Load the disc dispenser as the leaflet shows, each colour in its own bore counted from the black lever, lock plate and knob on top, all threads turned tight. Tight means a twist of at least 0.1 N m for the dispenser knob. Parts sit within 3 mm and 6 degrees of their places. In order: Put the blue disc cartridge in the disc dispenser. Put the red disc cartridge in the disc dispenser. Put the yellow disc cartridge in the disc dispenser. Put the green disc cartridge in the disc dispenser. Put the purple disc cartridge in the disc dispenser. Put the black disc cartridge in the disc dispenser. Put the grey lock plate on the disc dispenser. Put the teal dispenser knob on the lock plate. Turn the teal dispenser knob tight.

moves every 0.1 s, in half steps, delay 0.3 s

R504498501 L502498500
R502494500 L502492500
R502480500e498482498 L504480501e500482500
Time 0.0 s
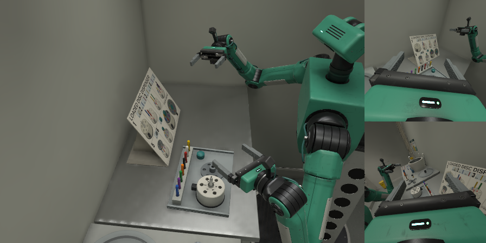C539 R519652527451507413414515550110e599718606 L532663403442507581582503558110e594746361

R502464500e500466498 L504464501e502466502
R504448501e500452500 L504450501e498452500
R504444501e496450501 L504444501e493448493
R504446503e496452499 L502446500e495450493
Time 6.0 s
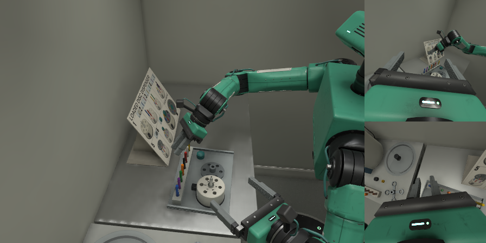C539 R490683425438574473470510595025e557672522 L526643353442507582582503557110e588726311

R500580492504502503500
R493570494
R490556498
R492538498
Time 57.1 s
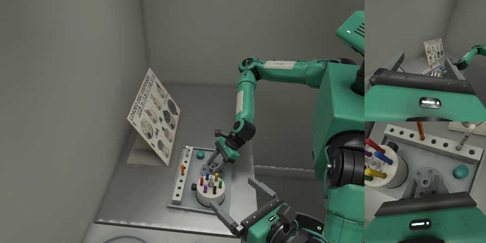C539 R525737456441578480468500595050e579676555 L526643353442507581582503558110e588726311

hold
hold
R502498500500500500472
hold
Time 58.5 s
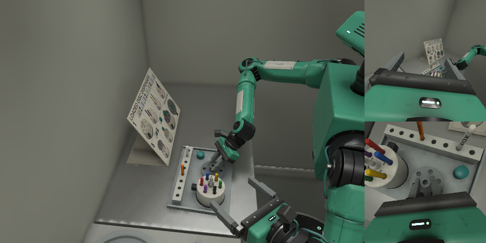C539 R525736456441578480468500595027e579676556 L526643353442507581582503557110e588726311

R496404489e482444490
R490428478e475456481
R489456473
R490478478
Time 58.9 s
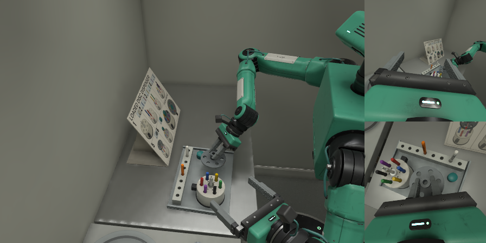C539 R525716456441578480468500595027e576663557 L526643353442507582582503558110e588726311

R495494487
R497496493
hold
hold
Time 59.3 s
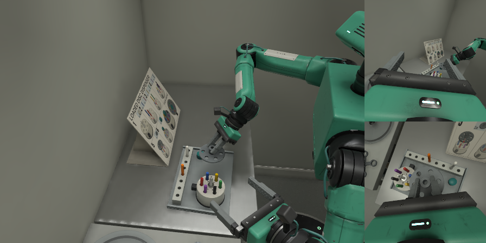C539 R522706451441578480468500595027e572657553 L526643353442507581582503558110e588726311

hold
hold
hold
R504500501
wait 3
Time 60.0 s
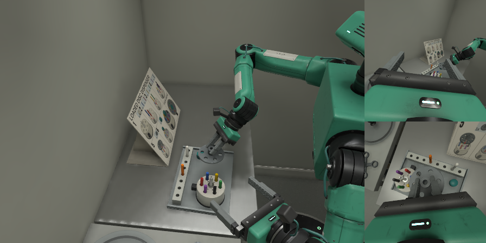C539 R522705450441578480468500595027e571657552 L526643353442507581582503558110e588726311

R502498490500502500500
R501498474
R498500449
R499500428e455506431
R497500414500502502500e450506418
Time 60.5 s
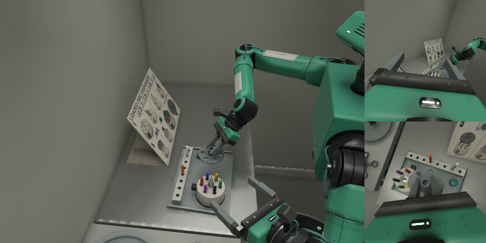C539 R522706449441578480468500595027e570657551 L526643353442507581582503558110e588726311

R497502414e454508415
R500510433e468512436
R502516462
R503522484
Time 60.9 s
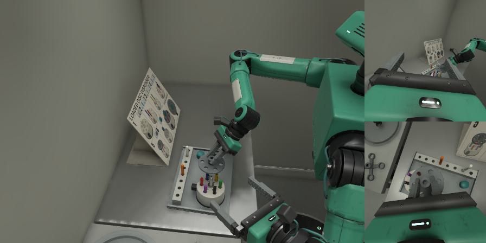C539 R521706435441578481469500595027e561658538 L526643353442507581582503558110e588726311

R503524496
R502522500
R502518502
R502518502
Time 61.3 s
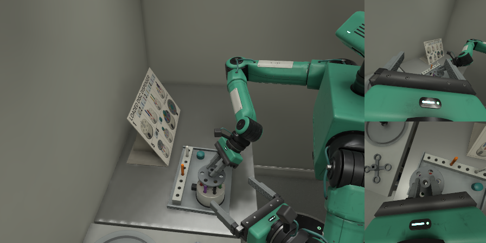C539 R520710425440578481470500595027e557661528 L526643353442507582582503557110e588726311

R502520502
R504524501
R504528501
R504526501
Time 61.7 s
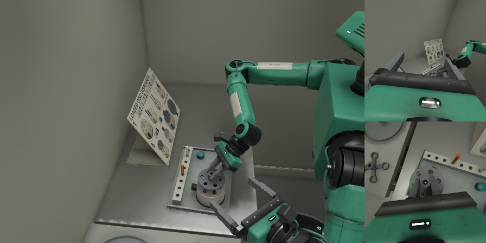C539 R520714425440578481469500595027e557664528 L526643353442507581582503558110e588726311

R504520501
R504512501
R504506501
hold
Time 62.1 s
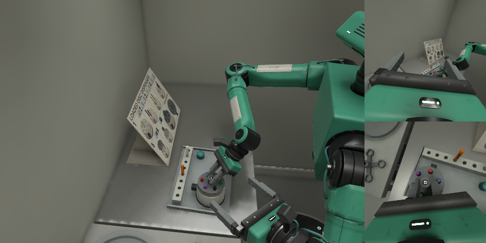C539 R520720425440578481470500595027e558668528 L526643353442507581582503558110e588726311

hold
R504506503500500498510
R504506503500500498508
hold
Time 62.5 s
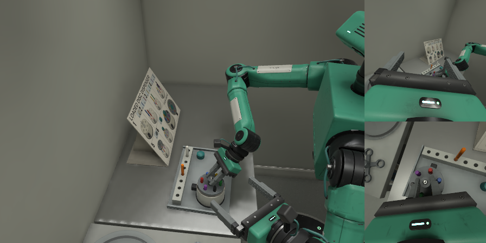C539 R520721425440577481470500595027e558669528 L526643353442507581582503557110e588726311

hold
R502490500
R502480500e496482499
R502458502500500500517
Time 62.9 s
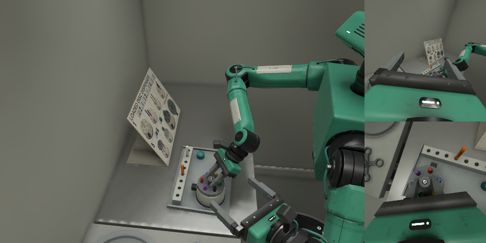C539 R520722425441578481469500595035e558670528 L526643353442507581582503558110e588726311

R500434508
R500438529504496493500
R496464556510490482500
R494490580513484474500
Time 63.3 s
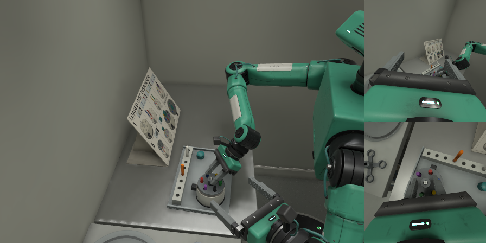C539 R520716425441578481470500595051e558666528 L526643353442507581582503558110e588726311

R494502591514484470500e530460563
R495504595514484470500
R495504593516484471500
R495504595517482469500
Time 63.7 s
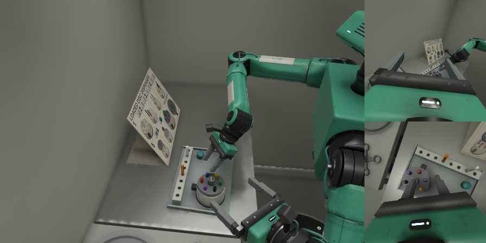C539 R519710438453587483462498592052e561658536 L526643353442507582582503557110e589726311

R493502594517482469500
R493504594516484471500
R495506591516484471500
R498516581514484472500
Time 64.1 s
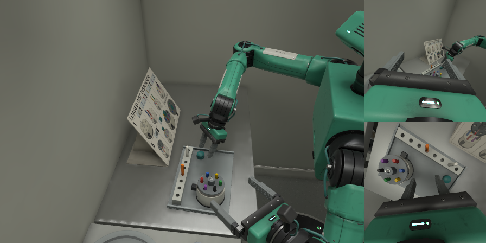C539 R517711457475596489450497587052e567651547 L526643353442507581582503558110e588726311

R497532565511488478500
R499552545509492488500
R499568524
R502572509
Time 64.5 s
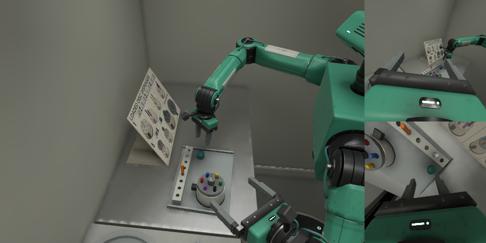C539 R516714475496600497440500580052e570649552 L526643353442507581582503558110e588726311

R504568503
R504552501e497522493
R502532500
R500516500
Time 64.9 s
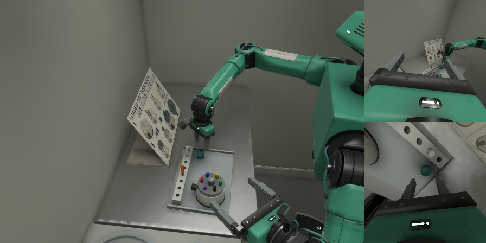C539 R515728479500600500438500579052e571655552 L526643353442507581582503558110e588726311

R502508500
hold
hold
hold
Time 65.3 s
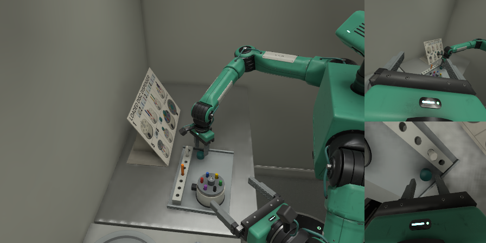C539 R515735479500600500439500579052e570659551 L526643353442507581582503558110e588726311

R500508500
R498516502
R500526502
R500528502
R502524500
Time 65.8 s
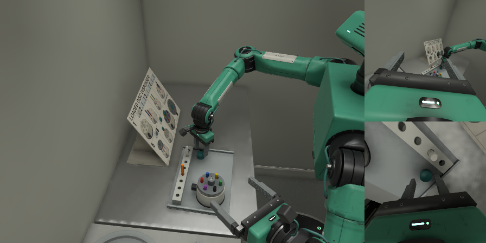C539 R515736479500600500439500579052e570659551 L526643353442507581582503558110e588726311

R502516500
R502508500
R502504502
hold
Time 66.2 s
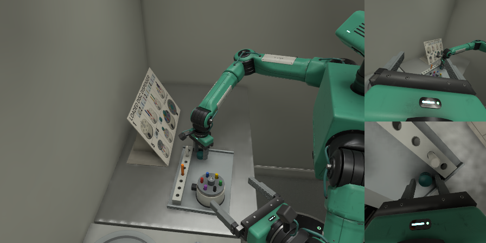C539 R515742479500600500438500579052e570662550 L526643353442507581582503558110e588726311

hold
R502498500500500500479
hold
hold
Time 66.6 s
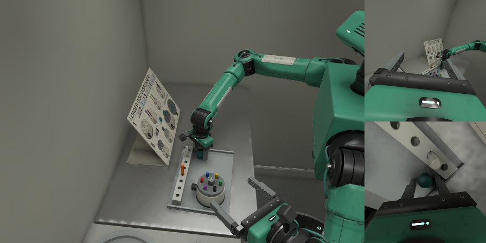C539 R515743479500600500439500579052e570663550 L526643353442507581582503558110e588726311

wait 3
R502488500500496500500
R502472500500490500500
R502448502500480500500
R502430502500470500500
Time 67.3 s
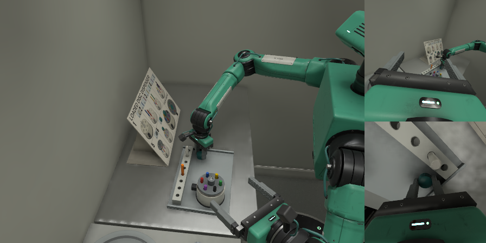C539 R515743479500600500439500579035e570663550 L526643353442507581582503557110e588726311

R502416502500464500500
R504410499498462500500
R504412493498462500500
R506422483500460500500
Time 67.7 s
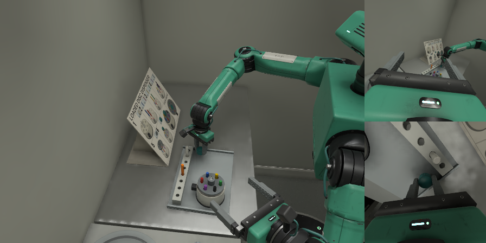C539 R514733479500600500428499570035e570658551 L526643353442507582582503557110e588726311

R507436465500460500500
R509448445500460500500
R514466421500460500500
R518482404500462500500e455486431
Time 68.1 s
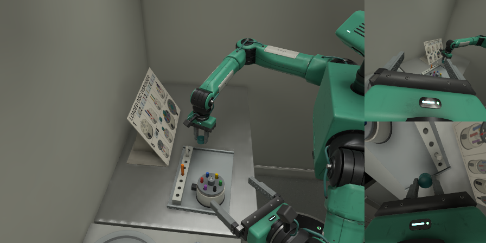C539 R515716478500600500412500547035e570649552 L526643353442507582582503557110e588726311

R518494393500462500500
R519496388500462500500
R519498388500462500500
R520498392498464500500
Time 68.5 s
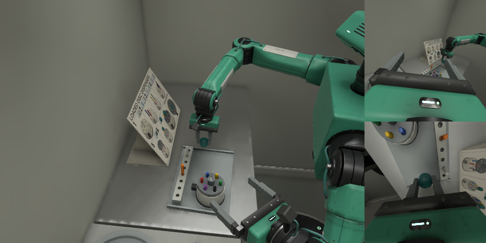C539 R517709462500600500402500520035e564645543 L526643353442507581582503558110e588726311

R518498402498468500500
R515500417498472502500
R511504445500480502500
R508508471500490500500
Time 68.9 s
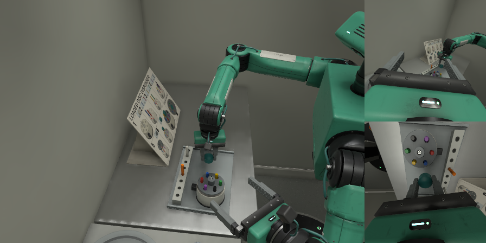C539 R521708439500600500400500493035e555645525 L526643353442507581582503558110e588726311

R504508491
R502506500
R502502502
R502500502500500502500
